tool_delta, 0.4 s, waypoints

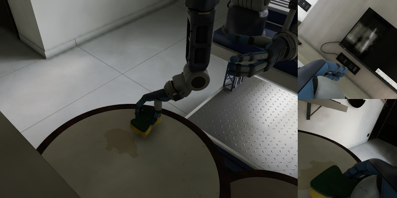R -10 654 637, -30 85 -43, -88 -7 47, 38, tips 13 14 104, 18 65 105, 3 66 105, -11 66 102. L 173 303 497, -99 -3 15, 15 1 99, 81, tips 13 10 103, 18 -89 104, 3 -89 105, -11 -90 102. Camera 1212, 0 67 75, 100 0 0

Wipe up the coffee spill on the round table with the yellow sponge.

R511486462500500500489t500502500i500498500m500499500r500499500 L500500500
